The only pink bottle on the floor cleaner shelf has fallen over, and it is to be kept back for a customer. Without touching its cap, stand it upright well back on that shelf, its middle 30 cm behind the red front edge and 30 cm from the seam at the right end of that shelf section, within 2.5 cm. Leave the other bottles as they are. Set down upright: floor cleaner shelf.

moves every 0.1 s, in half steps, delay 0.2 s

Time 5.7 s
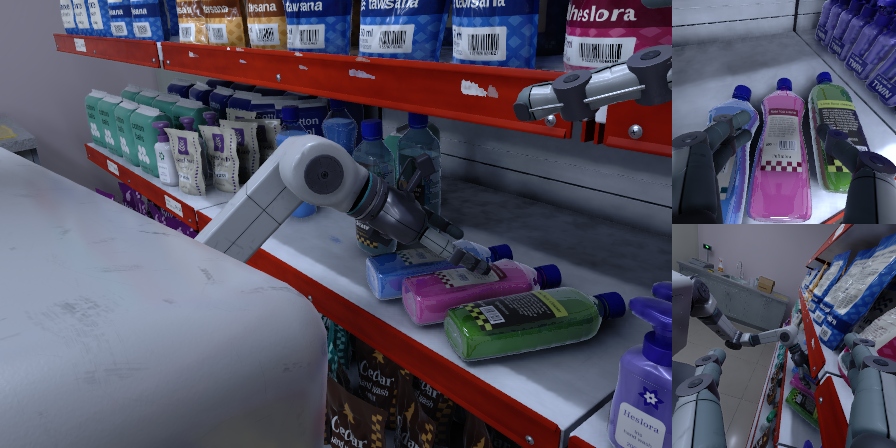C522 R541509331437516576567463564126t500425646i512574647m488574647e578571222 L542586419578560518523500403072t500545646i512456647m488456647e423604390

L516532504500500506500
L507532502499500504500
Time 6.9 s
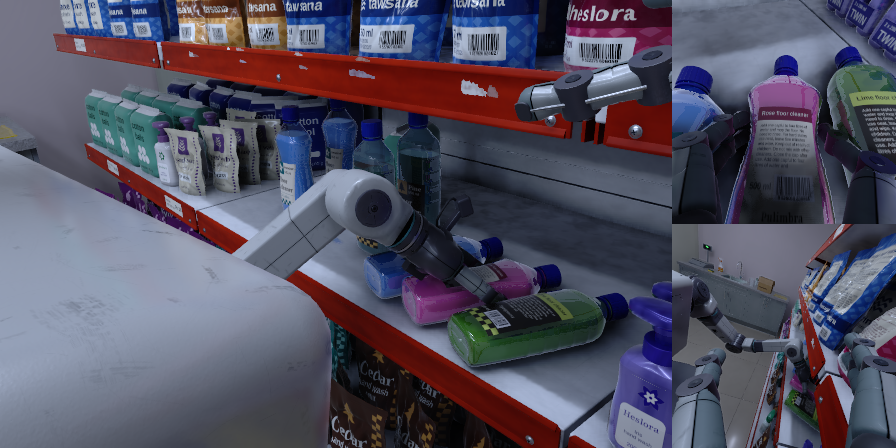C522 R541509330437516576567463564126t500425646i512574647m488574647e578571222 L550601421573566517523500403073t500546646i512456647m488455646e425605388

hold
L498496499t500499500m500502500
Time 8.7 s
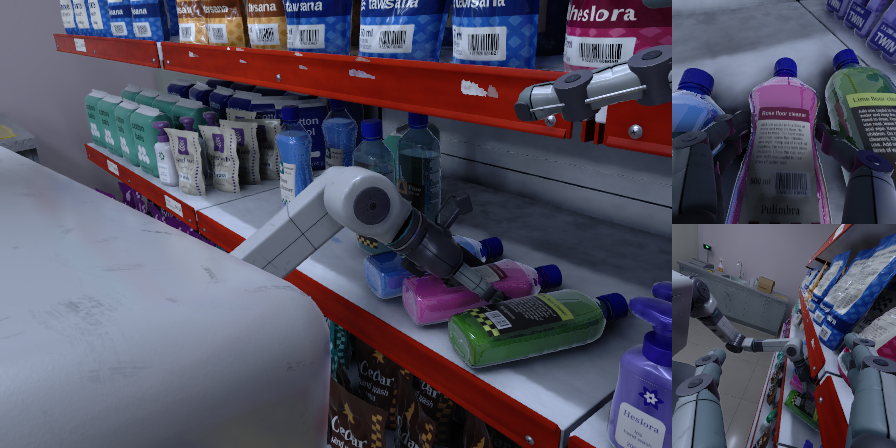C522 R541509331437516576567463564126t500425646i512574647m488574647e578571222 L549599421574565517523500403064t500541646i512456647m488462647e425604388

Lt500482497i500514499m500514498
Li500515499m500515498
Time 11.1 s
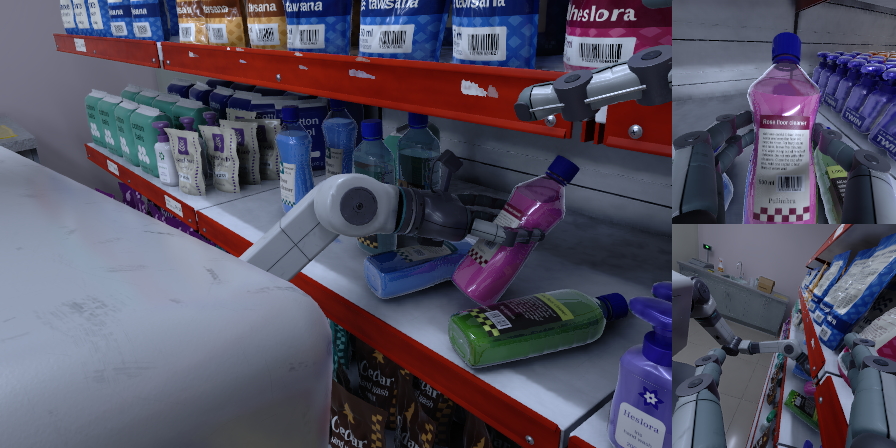C522 R541509331437516576567463564126t500425646i512574647m488574647e578571222 L558577423594525522523500403059t500538646i512460646m488464647e425608382

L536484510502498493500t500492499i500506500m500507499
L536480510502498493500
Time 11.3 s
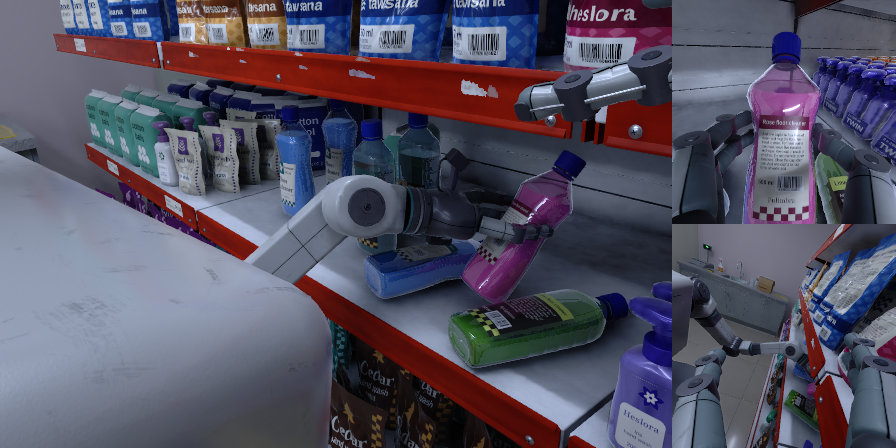C522 R541509331437516576567463564126t500425646i512574647m488574647e578571222 L562576424595522522523500403059t500538646i512459646m488463647e428608383

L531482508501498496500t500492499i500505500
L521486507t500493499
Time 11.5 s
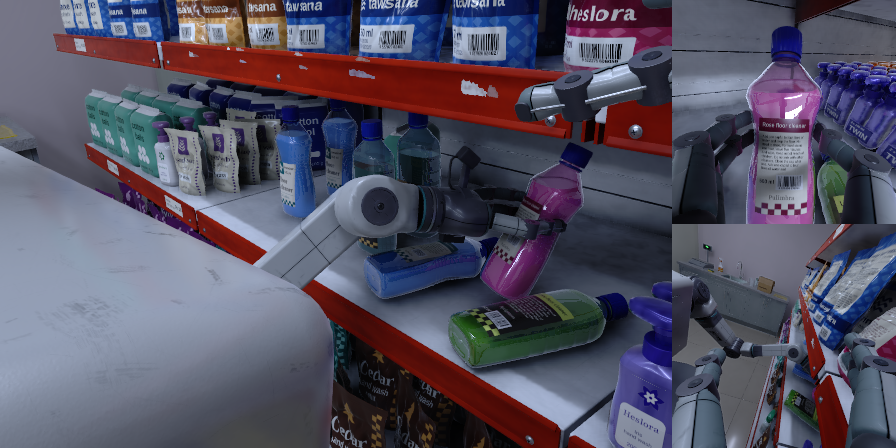C522 R541509331437516576567463564126t500425646i512574647m488574647e578571222 L566575425595519523523500403060t500538646i512459646m488463647e432607382

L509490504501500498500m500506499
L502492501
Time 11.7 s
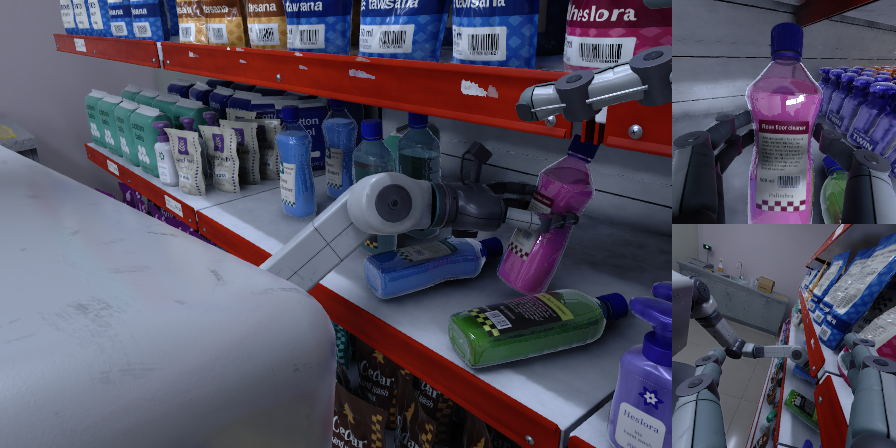C522 R541509331437516576567463564126t500425646i512574647m488574647e578571222 L571573426596517524524500403060t500538646i512459647m488463647e436605383

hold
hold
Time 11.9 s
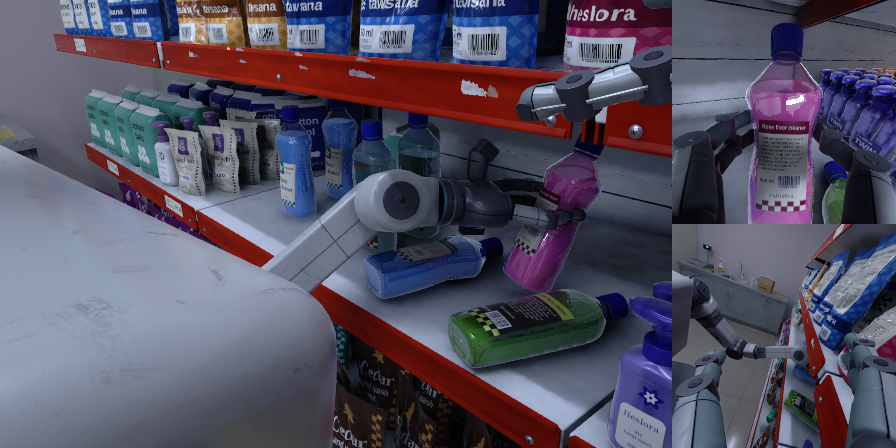C522 R541509331437516576567463564126t500425646i512574647m488574647e578571222 L572573427596516524524500403060t500538646i512459647m488463647e436605383

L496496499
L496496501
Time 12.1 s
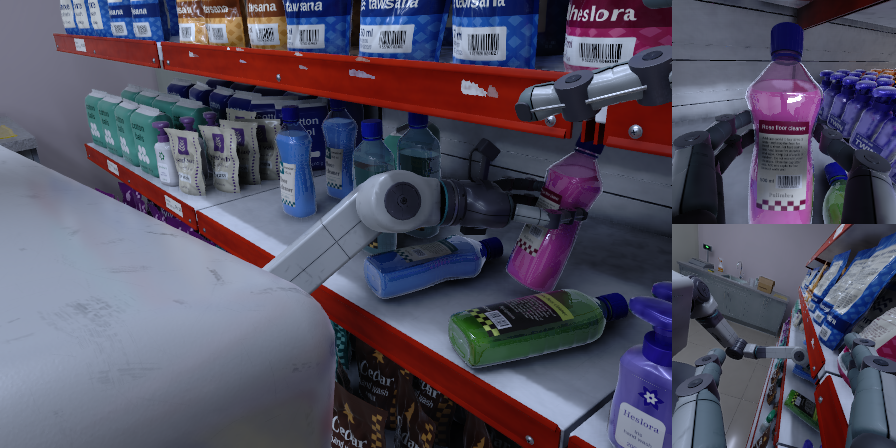C522 R541509331437516576567463564126t500425646i512574647m488574647e578571222 L572572427596516524524500403060t500538646i512459647m488463647e437605383

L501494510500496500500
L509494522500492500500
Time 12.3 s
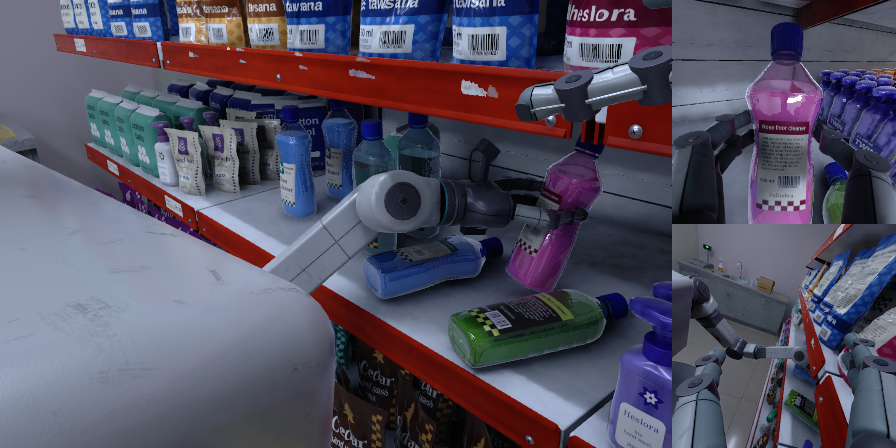C522 R541509331437516576567463564126t500425646i512574647m488574647e578571222 L572573427596516524524500403060t500538646i512459647m488463647e437605383

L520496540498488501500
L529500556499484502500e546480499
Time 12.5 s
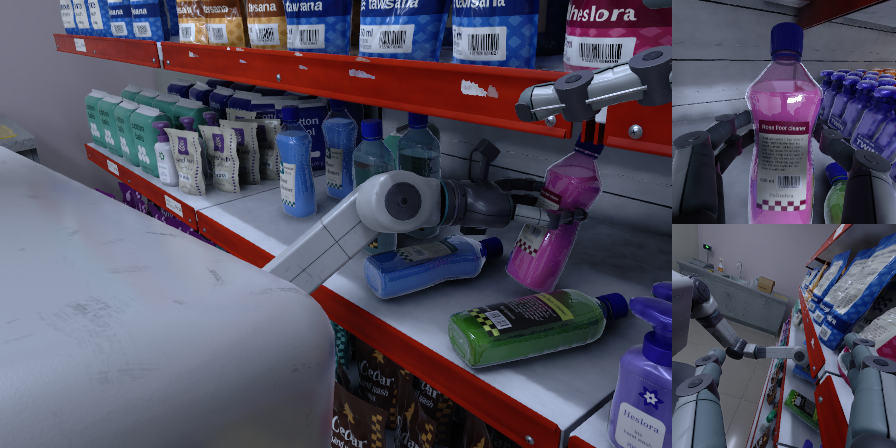C522 R541509331437516576567463564126t500425646i512574647m488574647e578571222 L572573428596516525525500403060t500538646i512459647m488463647e437605383

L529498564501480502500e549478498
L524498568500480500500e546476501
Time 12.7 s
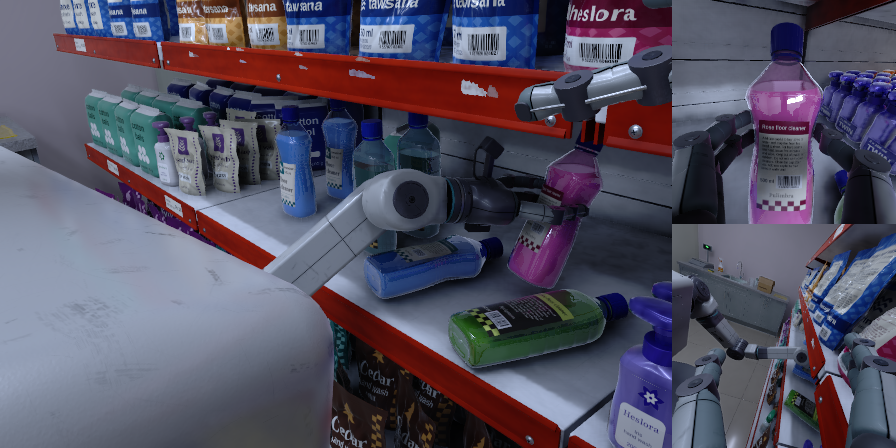C522 R541509331437516576567463564126t500425646i512574647m488574647e578571222 L575573432594517529529500404060t500538646i512459647m488463647e440604384

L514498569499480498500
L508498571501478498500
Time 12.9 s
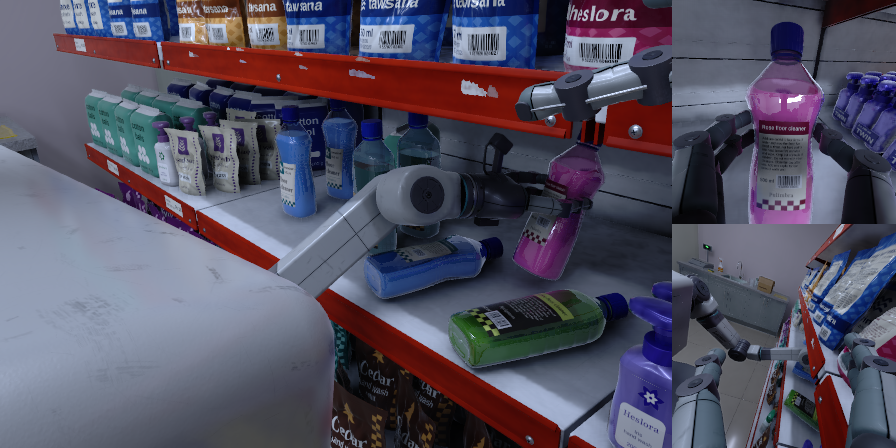C522 R541509331437516576567463564126t500425646i512574647m488574647e578571222 L578573439592517535536500407060t500539646i512459647m488463647e445601383

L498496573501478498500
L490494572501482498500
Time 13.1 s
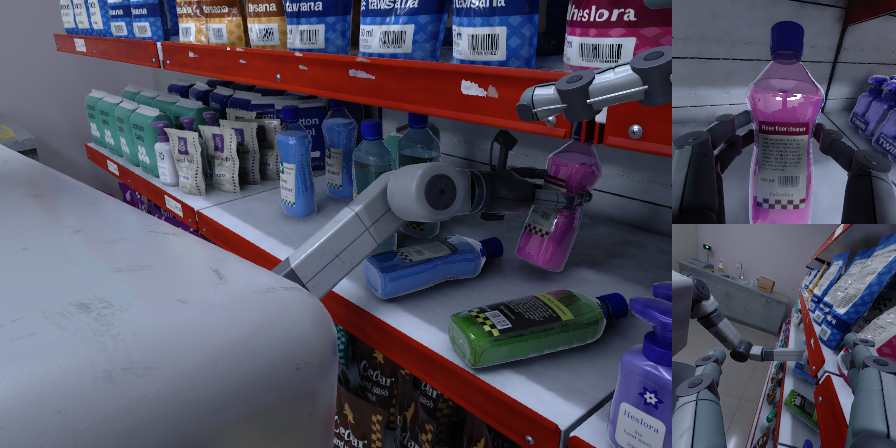C522 R541509331437516576567463564126t500425646i512574647m488574647e578571222 L580574447589517542542500409060t500539646i512459647m488463647e449599384

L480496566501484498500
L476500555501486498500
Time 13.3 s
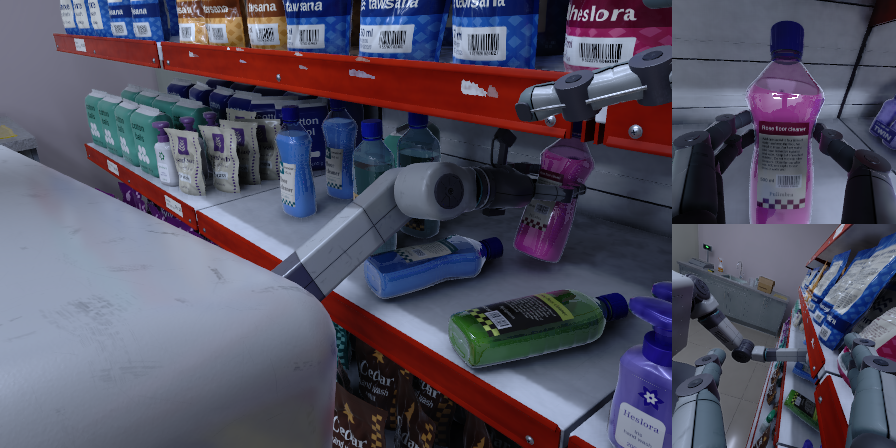C522 R541509331437516576567463564126t500425646i512574647m488574647e578571222 L581574455586516549549500413060t500539646i512459647m488463647e452597384

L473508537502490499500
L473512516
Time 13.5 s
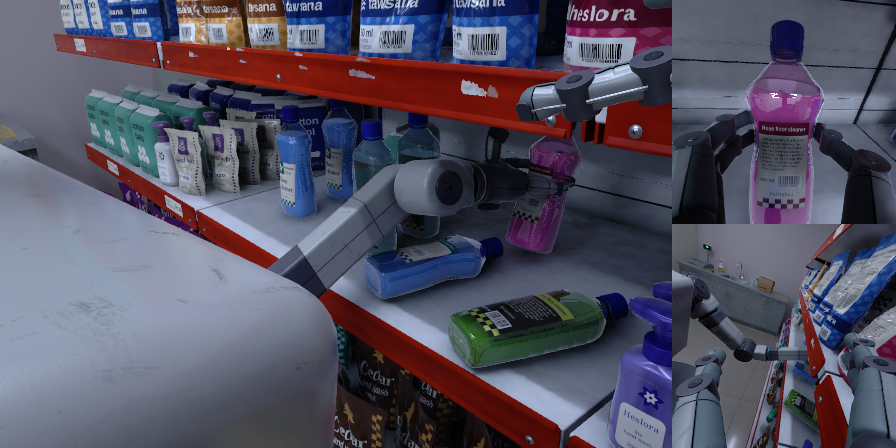C522 R541509331437516576567463564126t500425646i512574647m488574647e578571222 L579574463583515554554500416060t500539646i512459647m488463647e452595386

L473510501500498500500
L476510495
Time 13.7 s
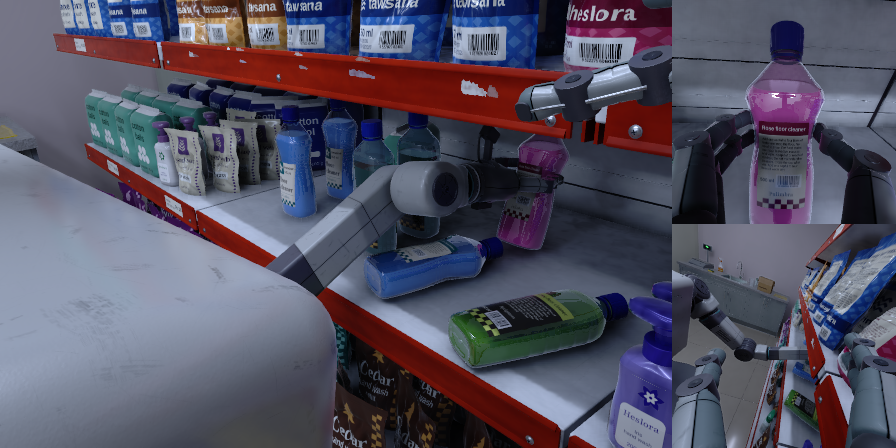C522 R541509331437516576567463564126t500425646i512574647m488574647e578571222 L577576468581515557558500418060t500539646i512459647m488463647e452595386

L477512492e490514488
L479514492
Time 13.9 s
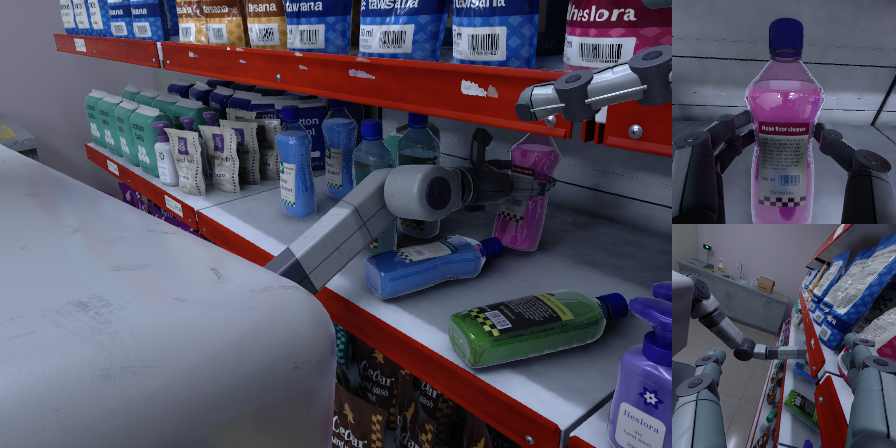C522 R541509330437516576567463564126t500425646i512574647m488574647e578571222 L574576468581514558558500419060t500539646i512459647m488463647e450597386

L482510487
L481510485
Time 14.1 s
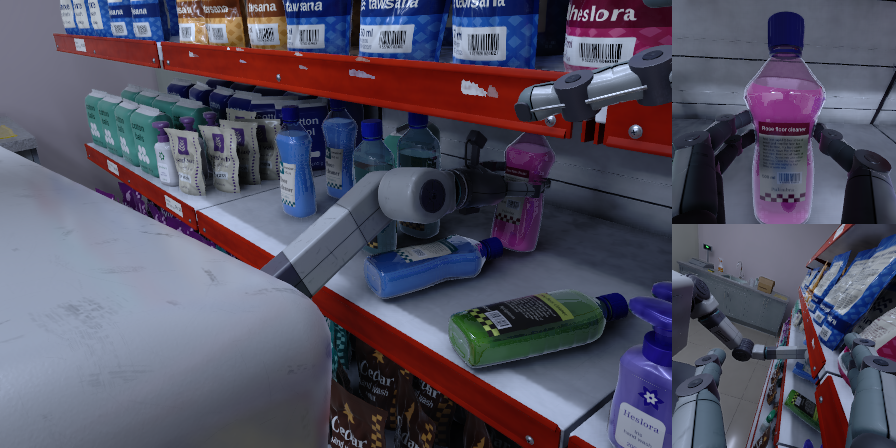C522 R541509330437516576567463564126t500425646i512574647m488574647e578571222 L572577467580514558558500419060t500538646i512459647m488464647e449599385

L481508485
L482506487
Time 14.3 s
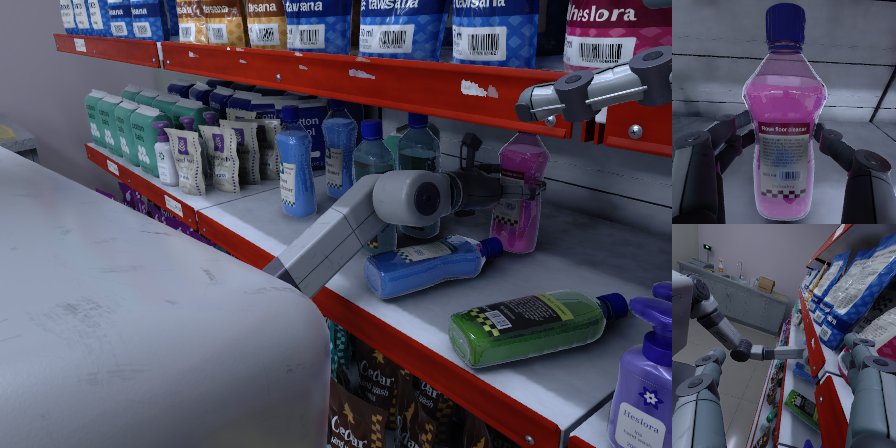C522 R541509330436516576567463564126t500425646i512574647m488574647e578571222 L570577466580514558558500419060t500538646i512459647m488464647e447600383

L487504491500500500500
L492504494
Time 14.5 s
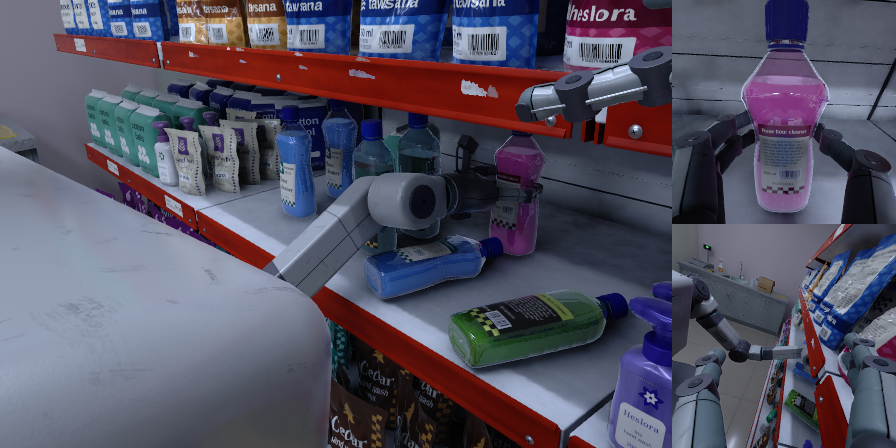C522 R541509331436516576567463564126t500425646i512574647m488574647e578571222 L568578464580514558558500419059t500538646i512460647m488464647e446602382

L495502497
hold
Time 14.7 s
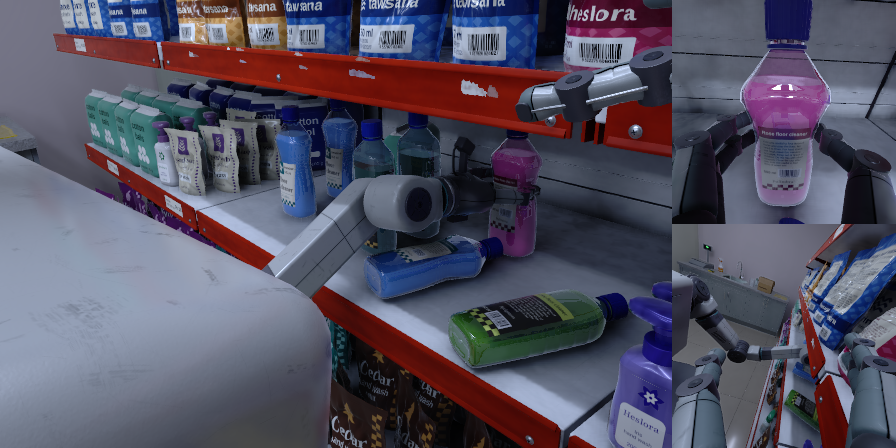C522 R541509330436516576567463564126t500425646i512574647m488574647e578571222 L567578463580514558558500419059t500538646i512460647m488464647e445603381

hold
L496496501500500500500
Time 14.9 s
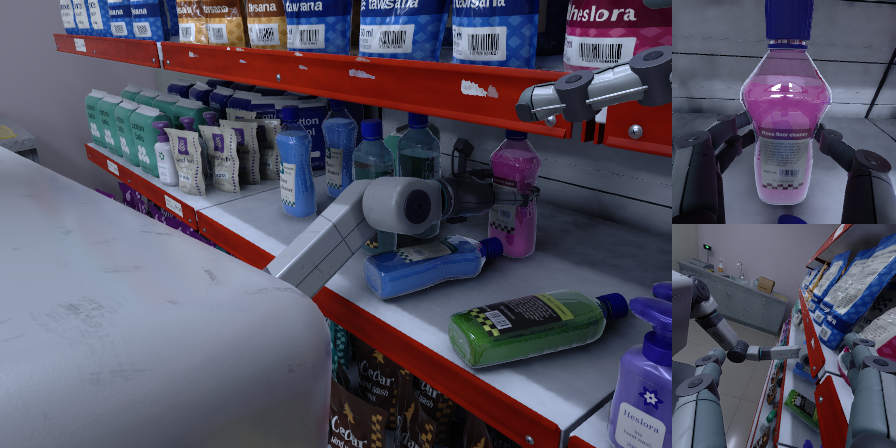C522 R541509330436516576567463564126t500425646i512574647m488574647e578571222 L567578462580513558558501419060t500538646i512460647m488464647e444603381

hold
hold
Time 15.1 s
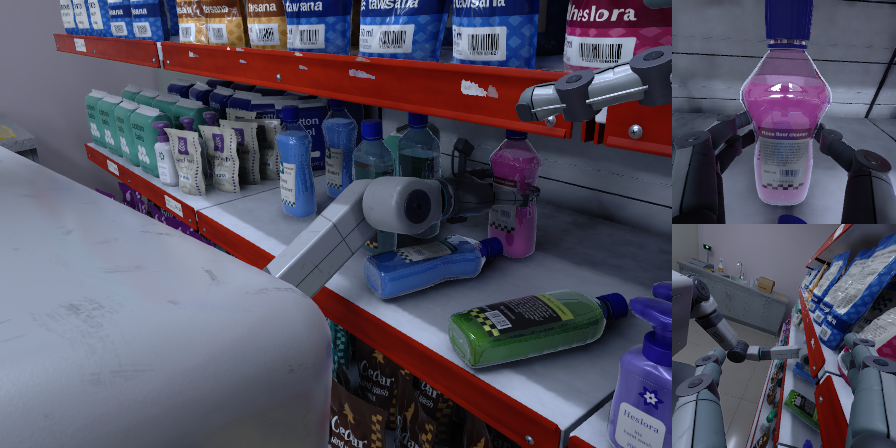C522 R541509330437516576567463564126t500425646i512574647m488574647e578571222 L567578462580513558558501419060t500538646i512460647m488464647e444603381

L498496499
L498498499t500495500i500502500m500504500
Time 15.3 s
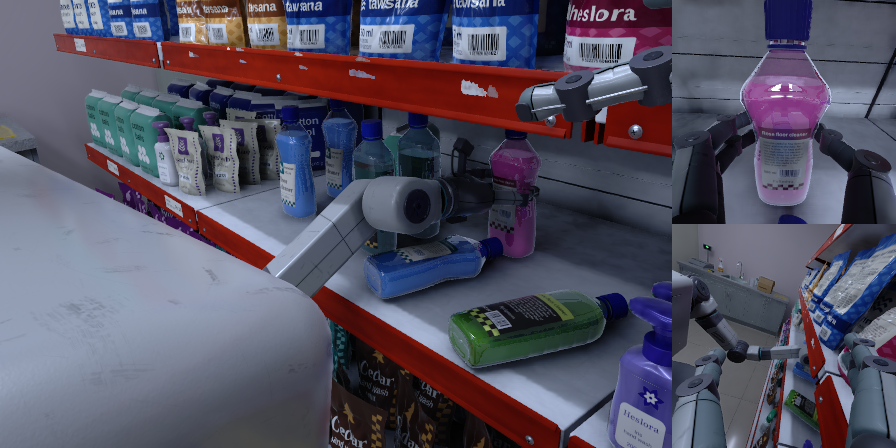C522 R541509331436516576567463564126t500425646i512574647m488574647e578571222 L567578462580513558558501419059t500538646i512460647m488464647e444603381

Lt500499500i500501500m500501500
Lt500501500i500499500m500499500
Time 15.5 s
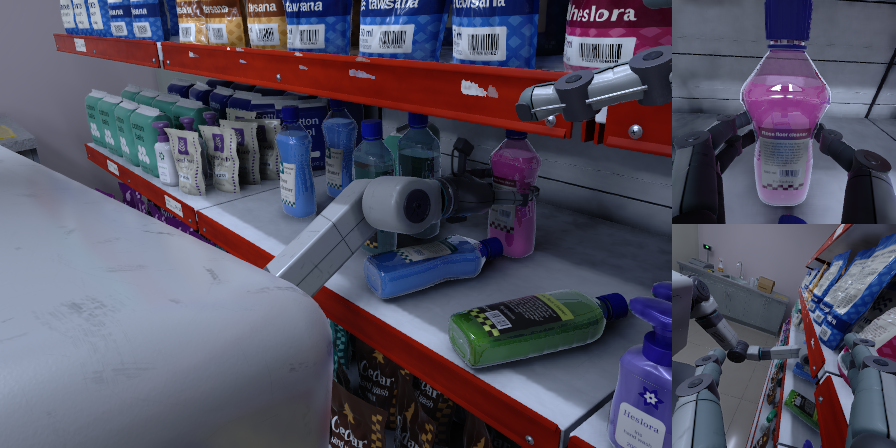C522 R541509331437516576567463564126t500425646i512574647m488574647e578571222 L567578462580513558558501419059t500538646i512460647m488464647e444603381

Lt500501500i500498500m500498500
Lt500502500i500497500m500497500
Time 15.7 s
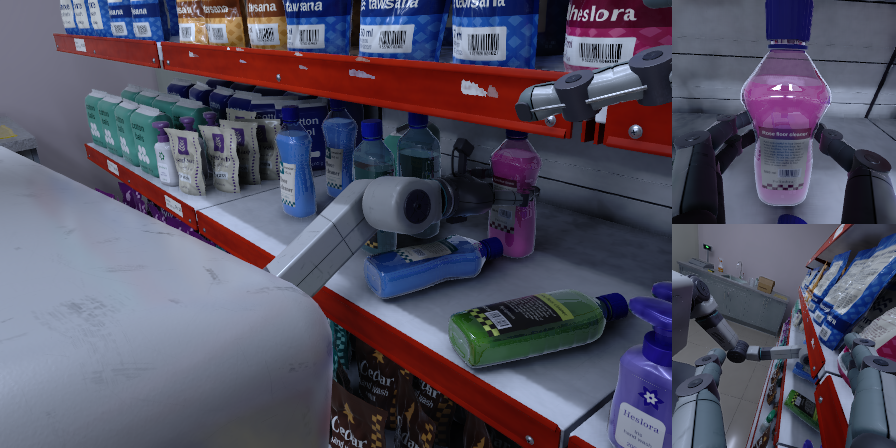C522 R541509330437516576567463564126t500425646i512574647m488574647e578571222 L567578462580513558558501419060t500539646i512460647m488463647e444603381

Lt500502500i500496500m500497500
Lt500508500i500493500m500492500
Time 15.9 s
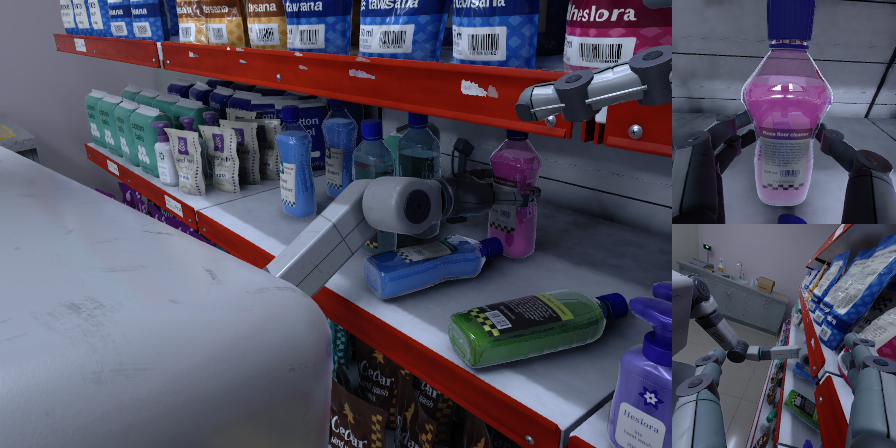C522 R541509330437516576567463564126t500425646i512574647m488574647e578571222 L567578462580513558558501419062t500540646i512459647m488463647e444603381

Lt500508500i500495500
Lt500505500i500498500m500494500
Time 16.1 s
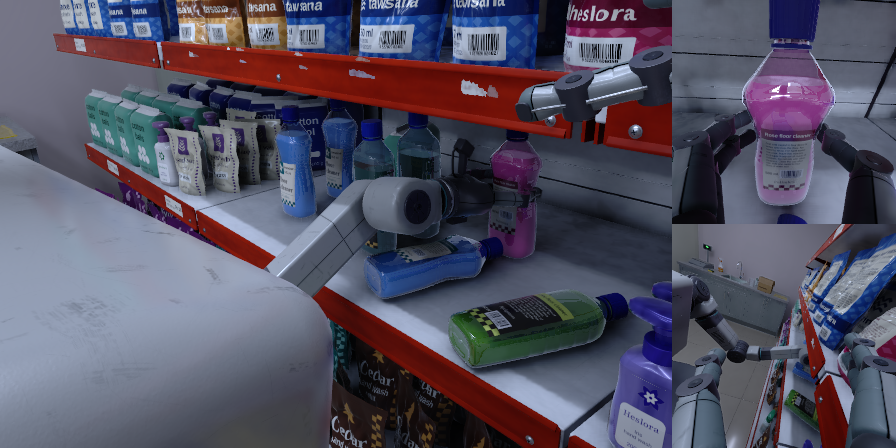C522 R541509331437516576567463564126t500425646i512574647m488574647e578571222 L567578462580514558558501419066t500542646i512457647m488461647e444603381

hold
L498498499t500503500i500496500m500495500
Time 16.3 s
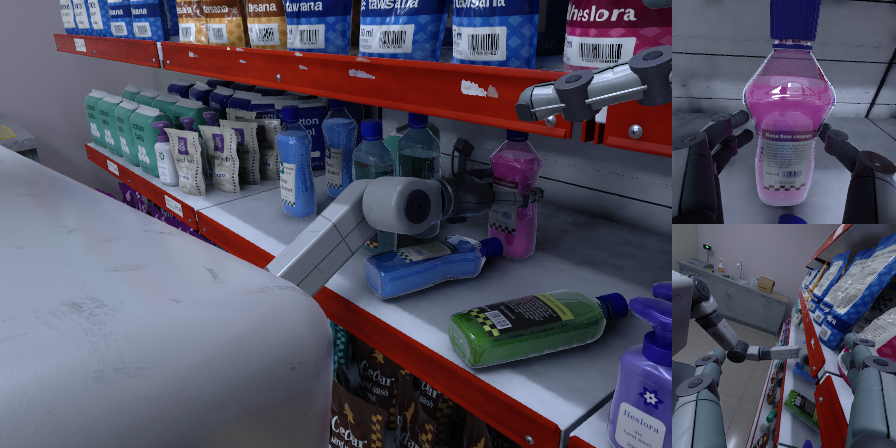C522 R541509331437516576567463564126t500425646i512574647m488574647e578571222 L567578462580513558558501419075t500547646i512453647m488456647e444603381

L495500497t500508500i500491500m500490500
L490502495
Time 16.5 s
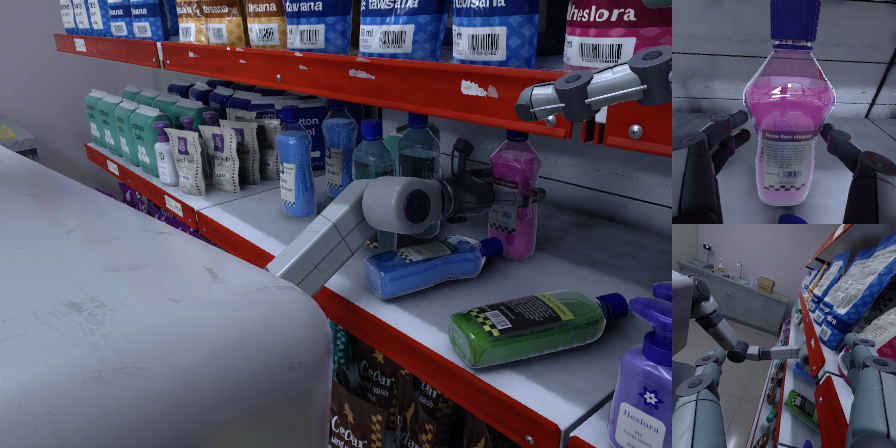C522 R541509331437516576567463564126t500425646i512574647m488574647e578571222 L567578462580513558558501419078t500549646i512453647m488454647e444603381

L483500492
L478496488
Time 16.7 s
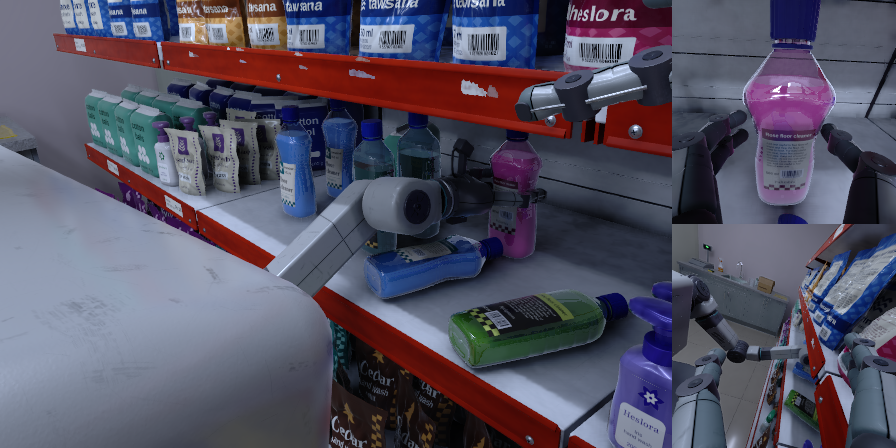C522 R541509331437516576567463564126t500425646i512574647m488574647e578571222 L567578462580513558558501419085t500552646i512450647m488450647e444603381

L472494483
L467494478
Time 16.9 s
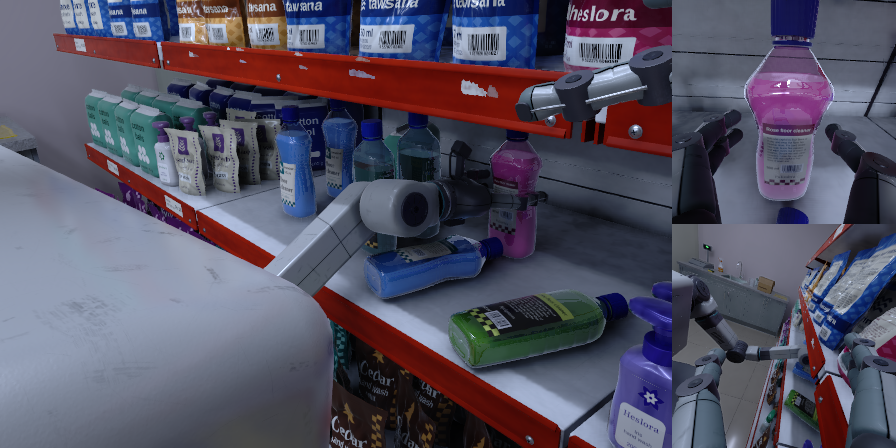C522 R541509331437516576567463564126t500425646i512574647m488574647e578571222 L565579461580513558558501419094t500556646i512445647m488445647e443604380

L459496472500502500500
L453494468
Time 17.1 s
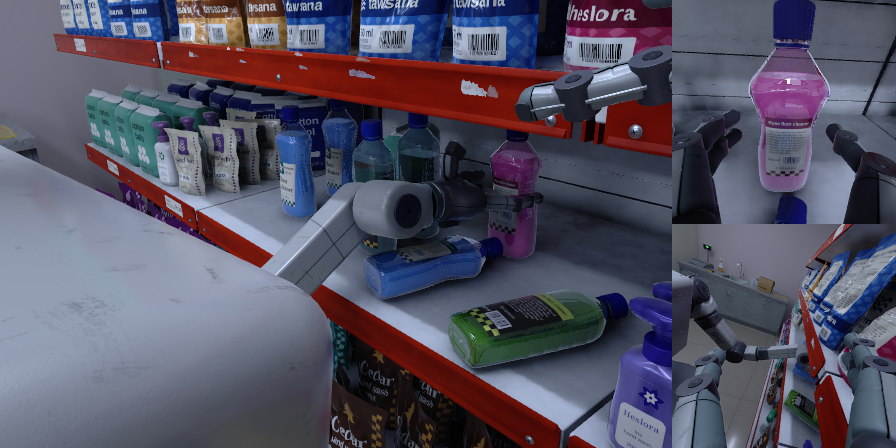C522 R541509331436516576567463564126t500425646i512574647m488574647e578571222 L563578460580513558558501419095t500556646i512444647m488444647e441606379

L448492465
L445492462e463524471
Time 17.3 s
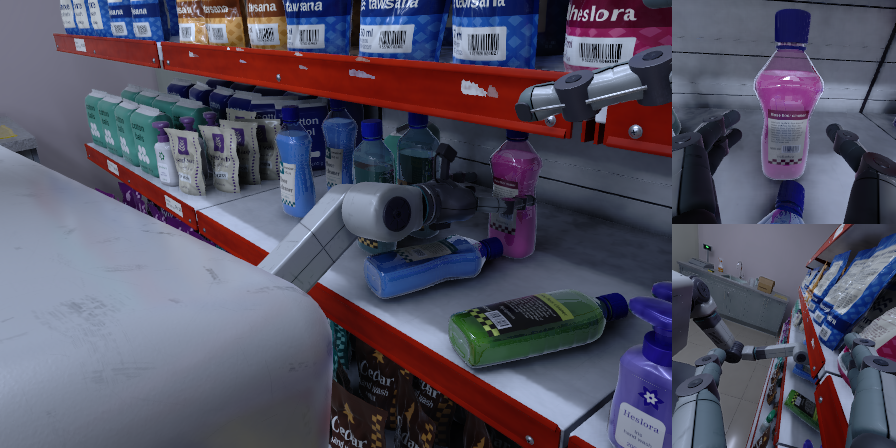C522 R541509330436516576567463564126t500425646i512574647m488574647e578571222 L558578457581514558558501419095t500556646i512444647m488444647e437608377

L446494464e462522469
L451494468e466518475
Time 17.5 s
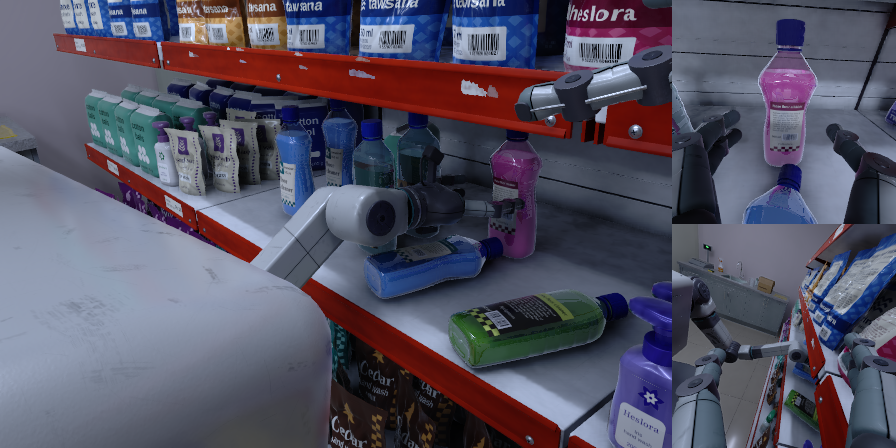C522 R541509331436516576567463564126t500425646i512574647m488574647e578571222 L553578453581513557558501418095t500556646i512444647m488444647e433611375

L466494477e475510486
L480496487e485506492
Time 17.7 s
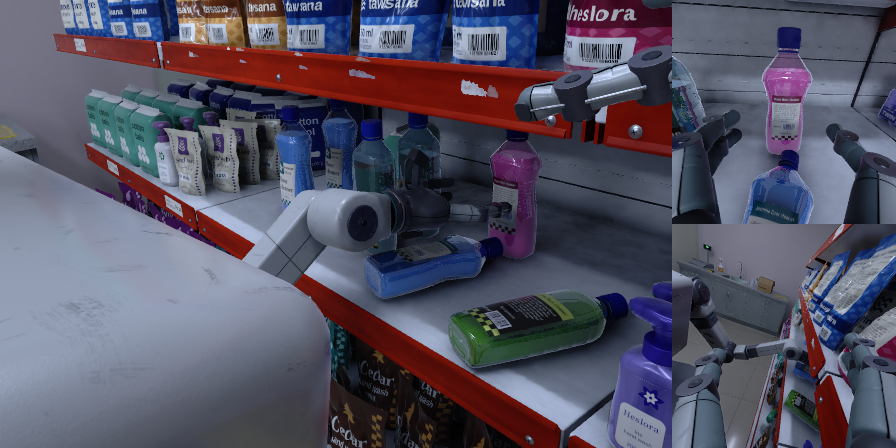C522 R541509331436516576567463564126t500425646i512574647m488574647e578571222 L547577449581513557558501418095t500556646i512444647m488444647e428614371

L490496495e495502497
hold
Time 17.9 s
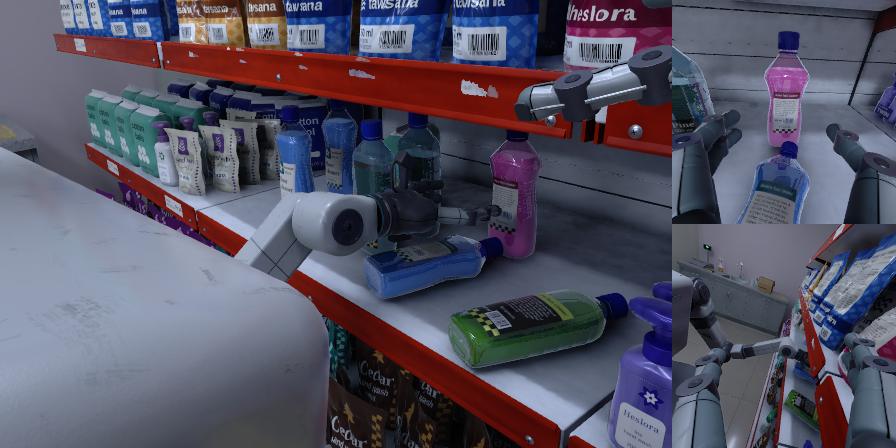C522 R541509330436516576567463564126t500425646i512574647m488574647e578571222 L543577446581513557558501418095t500556646i512444647m488444647e425615369

hold
hold
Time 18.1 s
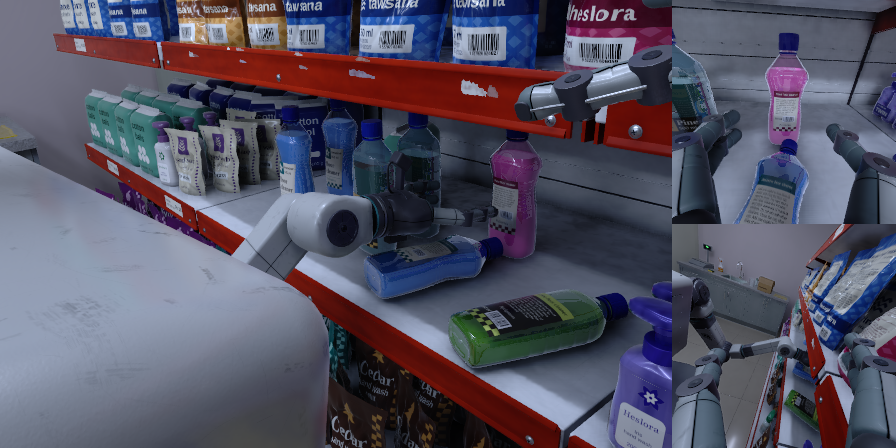C522 R541509331437516576567463564126t500425646i512574647m488574647e578571222 L542577445581513557558501418095t500556646i512444647m488444647e424615368

hold
hold
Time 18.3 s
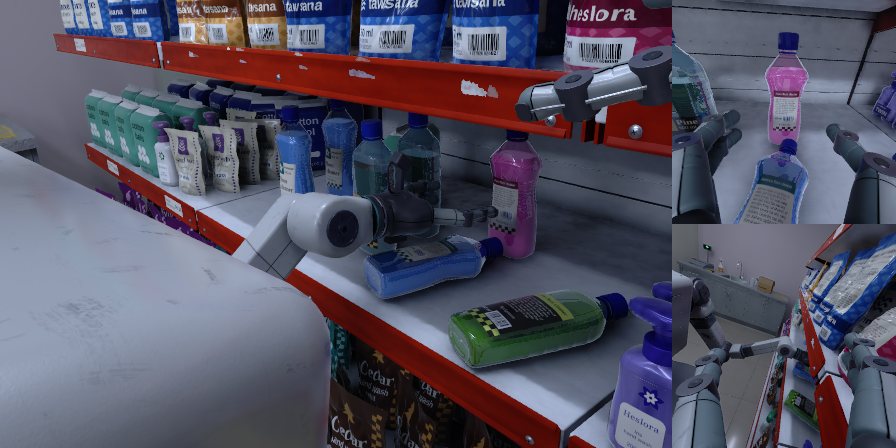C522 R541509331436516576567463564126t500425646i512574647m488574647e578571222 L542577445581514557558501418095t500556646i512444647m488444647e424615368

hold
hold
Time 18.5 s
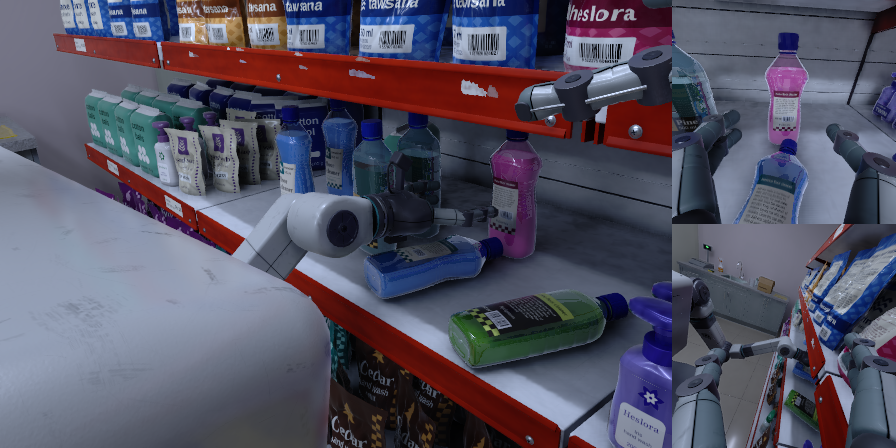C522 R541509331436516576567463564126t500425646i512574647m488574647e578571222 L542577445581513557558501418095t500556646i512444647m488444647e424615369

hold
hold
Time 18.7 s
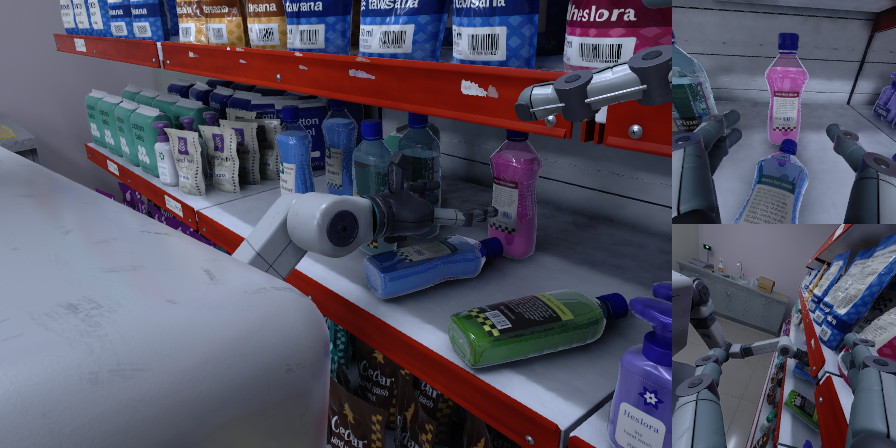C522 R541509331436516576567463564126t500425646i512574647m488574647e578571222 L542577445581513557558501418095t500556646i512444647m488444647e424615369

hold
hold
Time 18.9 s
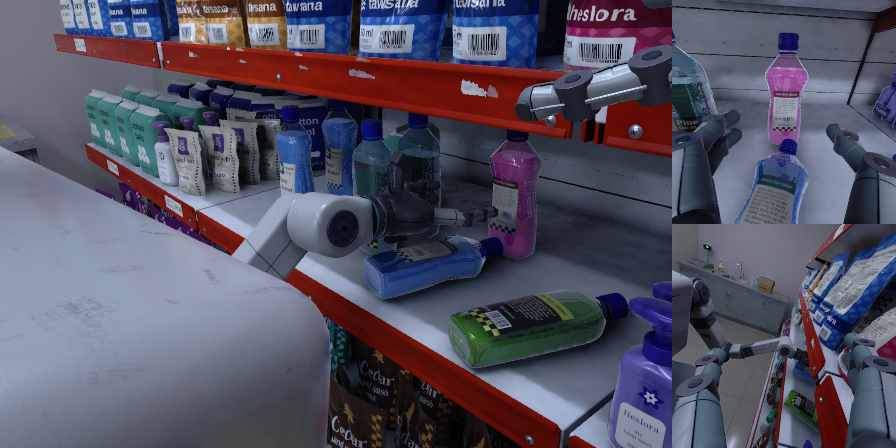C522 R541509331436516576567463564126t500425646i512574647m488574647e578571222 L542577445581513557558501418095t500556646i512444647m488444647e424615369

done
